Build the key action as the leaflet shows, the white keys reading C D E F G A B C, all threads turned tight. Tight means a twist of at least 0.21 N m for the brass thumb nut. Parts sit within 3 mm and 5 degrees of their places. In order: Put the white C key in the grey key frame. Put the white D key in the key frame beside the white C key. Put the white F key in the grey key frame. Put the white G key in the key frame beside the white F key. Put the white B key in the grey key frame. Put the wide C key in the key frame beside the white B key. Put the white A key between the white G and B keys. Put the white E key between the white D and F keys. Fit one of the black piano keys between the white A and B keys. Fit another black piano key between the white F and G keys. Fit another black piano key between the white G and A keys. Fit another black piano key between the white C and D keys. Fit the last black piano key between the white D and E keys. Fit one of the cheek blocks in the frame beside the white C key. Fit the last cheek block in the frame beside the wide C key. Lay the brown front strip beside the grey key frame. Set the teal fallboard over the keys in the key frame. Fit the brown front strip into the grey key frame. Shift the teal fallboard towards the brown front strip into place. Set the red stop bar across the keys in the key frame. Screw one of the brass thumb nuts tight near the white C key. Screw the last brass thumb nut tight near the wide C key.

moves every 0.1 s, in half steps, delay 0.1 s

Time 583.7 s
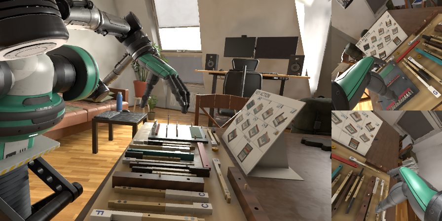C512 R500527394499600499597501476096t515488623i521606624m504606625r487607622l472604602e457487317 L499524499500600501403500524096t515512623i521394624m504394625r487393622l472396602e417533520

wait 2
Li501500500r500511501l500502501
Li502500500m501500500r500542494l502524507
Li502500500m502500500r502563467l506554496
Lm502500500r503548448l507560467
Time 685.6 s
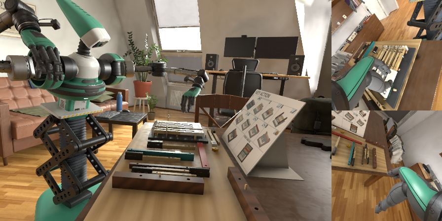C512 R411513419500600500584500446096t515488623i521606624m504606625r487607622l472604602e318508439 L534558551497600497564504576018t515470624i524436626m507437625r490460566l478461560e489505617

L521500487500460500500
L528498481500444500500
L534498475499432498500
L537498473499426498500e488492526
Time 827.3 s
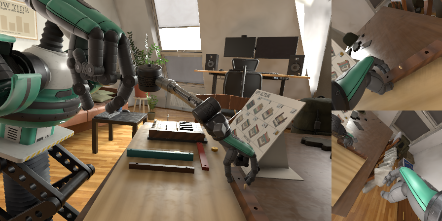C512 R479513323501600500599499486021t515529625i524565626m507565626r490540566l479539560e389511302 L559576397503600500400503502030t515476625i523431626m507430625r490460566l479461560e486512467

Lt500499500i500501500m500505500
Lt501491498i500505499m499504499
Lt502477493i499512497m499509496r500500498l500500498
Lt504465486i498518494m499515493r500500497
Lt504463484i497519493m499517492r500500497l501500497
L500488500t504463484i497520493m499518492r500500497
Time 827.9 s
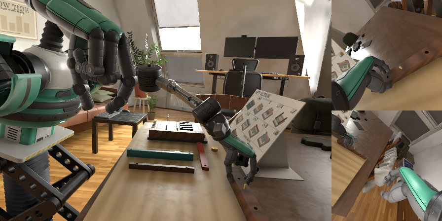C512 R479513323501600500599499486021t515529625i524565626m507565626r490540566l479539560e389511302 L559576397503600500400503502024t515472624i524434626m506433625r490460564l479461558e486512467

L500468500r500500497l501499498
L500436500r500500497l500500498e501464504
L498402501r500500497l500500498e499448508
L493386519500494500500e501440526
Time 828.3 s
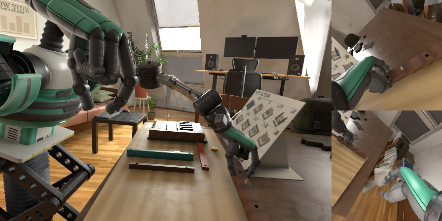C512 R480513323501600500599500486021t515529625i524565626m507565626r490540566l479539560e389511302 L559568397503600500400503502024t515472625i524434626m505433625r490460560l479461555e486509467

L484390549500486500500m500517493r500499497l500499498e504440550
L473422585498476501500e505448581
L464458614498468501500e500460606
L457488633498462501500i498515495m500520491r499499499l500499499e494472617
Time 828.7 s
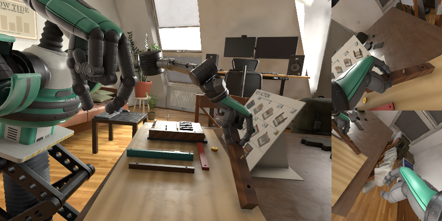C512 R479513323501600500599499486021t515529625i524565626m507565626r490540566l479539560e388511302 L556549407503600500400503491021t515471624i524438625m506432626r490459557l479460552e486497477

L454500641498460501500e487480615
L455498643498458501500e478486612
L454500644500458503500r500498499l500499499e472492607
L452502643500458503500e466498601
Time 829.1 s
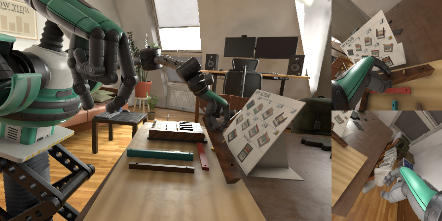C512 R479513323501600500599499486021t515529625i524565626m507565626r490540566l479539560e388511302 L547548435504600499407504464021t516471624i524438625m507432626r490458557l478459552e484492500

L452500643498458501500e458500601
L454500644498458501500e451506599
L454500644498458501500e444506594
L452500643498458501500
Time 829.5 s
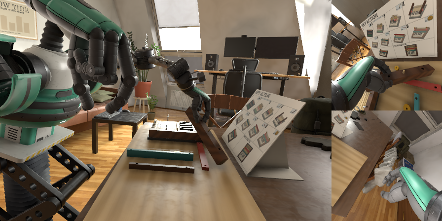C512 R479513323501600500599500486021t515529625i524565626m507565626r490540566l479539560e389511302 L537549463504600499420503440021t516471624i524438625m507432626r490457556l478458551e475492521

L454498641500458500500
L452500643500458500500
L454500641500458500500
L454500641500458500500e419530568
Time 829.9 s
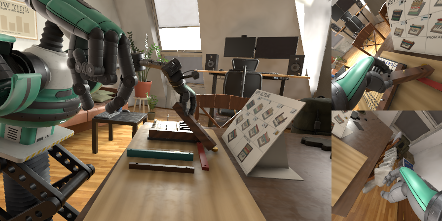C512 R479513323501600500599500486021t515529625i524565626m507565626r490540566l479539560e388511302 L527548491506600499441503420021t515470624i524438625m507432626r490457556l478458551e462496538

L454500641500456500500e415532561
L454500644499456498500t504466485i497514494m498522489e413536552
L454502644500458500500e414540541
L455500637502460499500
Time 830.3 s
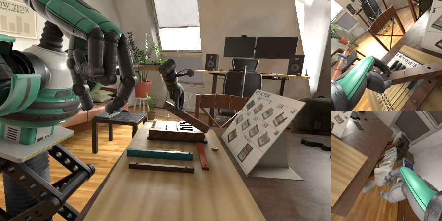C512 R479513323501600500599500486021t515529625i524565626m507565626r490540566l479539560e388511302 L518549519507600499466501406021t512470624i524438625m507430627r490457556l478458551e444503551

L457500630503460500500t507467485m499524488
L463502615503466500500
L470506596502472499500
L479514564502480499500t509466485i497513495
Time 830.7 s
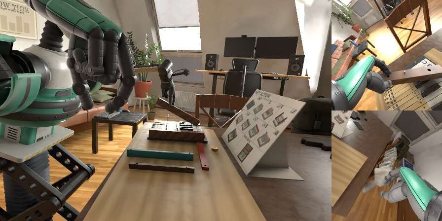C512 R479513323501600500599499486021t515529625i524565626m507565626r490540566l479539560e388511302 L510549544508600501490502400021t512470624i524438625m509430627r490457556l478458551e429510556

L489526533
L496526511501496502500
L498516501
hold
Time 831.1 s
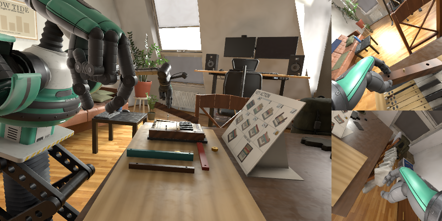C512 R479513323501600500599499486021t515529625i524565626m507565626r490540566l479539560e388511302 L507553551508600502498502400021t515470624i524437625m509431626r490457556l478458551e424513557

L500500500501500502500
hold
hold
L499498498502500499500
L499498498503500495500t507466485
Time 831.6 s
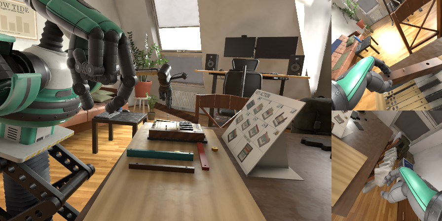C512 R479513323501600500599499486021t515529625i524565626m507565626r490540566l479539560e388511302 L507554551508600502498503400021t515470624i524437625m509431626r490457556l478458551e424513557

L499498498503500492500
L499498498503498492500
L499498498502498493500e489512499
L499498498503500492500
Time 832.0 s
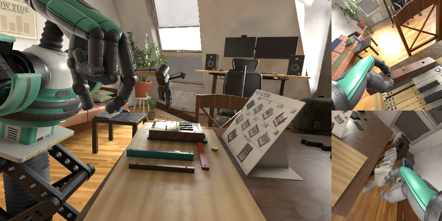C512 R479513323501600500599499486021t515529625i524565626m507565626r490540566l479539560e388511302 L507553551513599505498505400021t519471624i523436625m508433626r490457556l478458551e423513557

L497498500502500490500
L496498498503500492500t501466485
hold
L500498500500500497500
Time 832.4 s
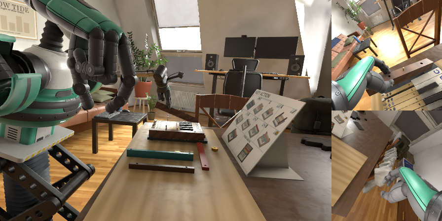C512 R479513323501600500599499486021t515529625i524565626m507565626r490540566l479539560e389511302 L507553551519598507499507400021t520471624i523437625m508433625r490457556l478458551e420516557

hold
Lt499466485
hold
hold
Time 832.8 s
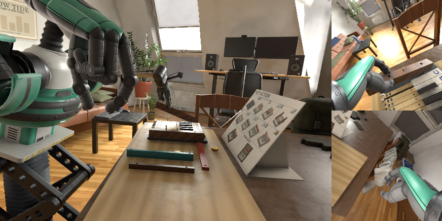C512 R479513323501600500599499486021t515529625i524565626m507565626r490540566l479539560e389511302 L507553551520598506499507400021t519471624i523437625m508433625r490457556l478458551e420516557

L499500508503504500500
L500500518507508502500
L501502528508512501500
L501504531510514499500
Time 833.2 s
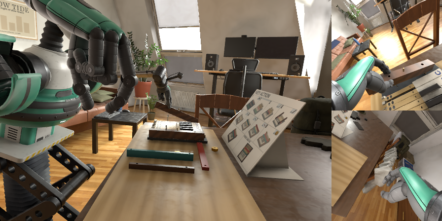C512 R479513323501600500599499486021t515529625i524565626m507565626r490540566l479539560e389511302 L507554553519598509495510401021t518471624i523437625m508433625r490457556l478458551e419516557

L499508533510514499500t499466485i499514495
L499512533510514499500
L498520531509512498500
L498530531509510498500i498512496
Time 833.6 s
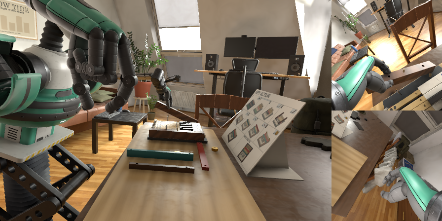C512 R479513323501600500599499486021t515529625i524565626m507565626r490540566l479539560e388511302 L507556560520597513486516402021t517471624i524437625m508433625r490457556l478458551e414518557

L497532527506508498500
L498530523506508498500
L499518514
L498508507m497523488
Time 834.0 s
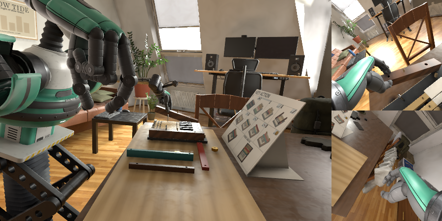C512 R479513323501600500599499486021t515529625i524565626m507565626r490540566l479539560e388511302 L507562565523596516480521404021t515471624i524437625m508432626r490457556l478458551e409519557

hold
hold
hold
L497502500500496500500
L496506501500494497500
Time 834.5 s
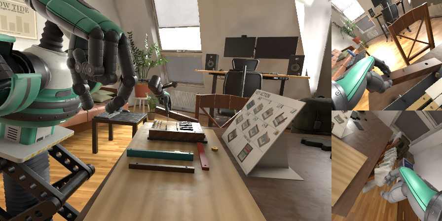C512 R479513323501600500599499486021t515529625i524565626m507565626r490540566l479539560e388511302 L507562566523596516480521404021t515470624i524437625m508432626r490457556l478458551e408519556

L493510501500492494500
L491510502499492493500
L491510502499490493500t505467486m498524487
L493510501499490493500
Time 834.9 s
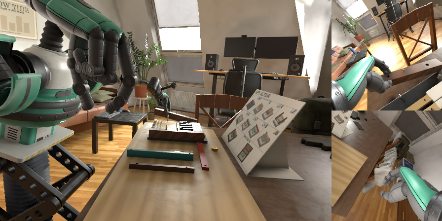C512 R479513323501600500599499486021t515529625i524565626m507565626r490540566l479539560e388511302 L506564566527595517486521403021t514470624i524437625m508431626r490457556l478458551e407520556

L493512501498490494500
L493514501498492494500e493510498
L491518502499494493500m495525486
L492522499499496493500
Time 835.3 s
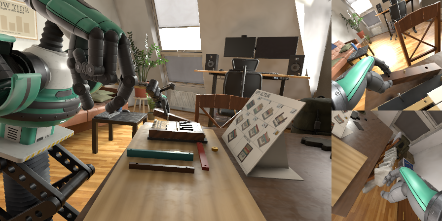C512 R479513323501600500599499486021t515529625i524565626m507565626r490540566l479539560e388511302 L504567566531594517493520402021t514471624i524438625m510432625r490457556l478458551e406521556

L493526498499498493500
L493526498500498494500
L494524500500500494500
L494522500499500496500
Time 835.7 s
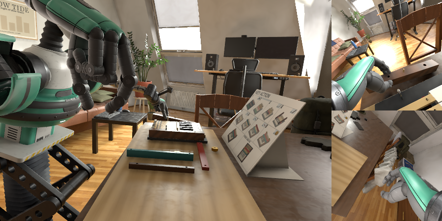C512 R479513323501600500599499486021t515529625i524565626m507565626r490540566l479539560e388511302 L503572566535592518496521402021t515471624i523437625m507432625r490457556l478458551e404522556

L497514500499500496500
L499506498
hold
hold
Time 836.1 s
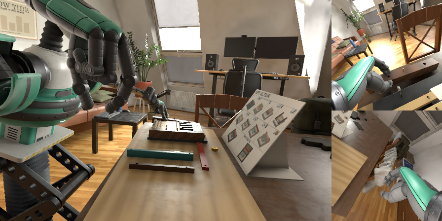C512 R479513323501600500599499486021t515529625i524565626m507565626r490540566l479539560e388511302 L503574566538591517496520402021t515471624i524437625m507432625r490457556l478458551e403522555

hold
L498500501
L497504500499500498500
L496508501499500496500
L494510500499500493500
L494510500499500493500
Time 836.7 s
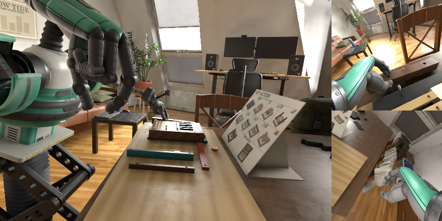C512 R479513323501600500599499486021t515529625i524565626m507565626r490540566l479539560e388511302 L502576566540590517496520402021t516471624i524437625m507432625r490457556l478458551e402522555

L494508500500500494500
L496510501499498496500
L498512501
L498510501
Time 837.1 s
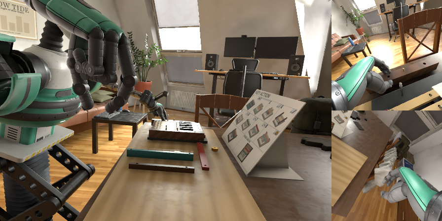C512 R479513323501600500599499486021t515529625i524565626m507565626r490540566l479539560e388511302 L502578566544588517498520402021t516471624i524437625m507432625r490457556l478458551e400522555

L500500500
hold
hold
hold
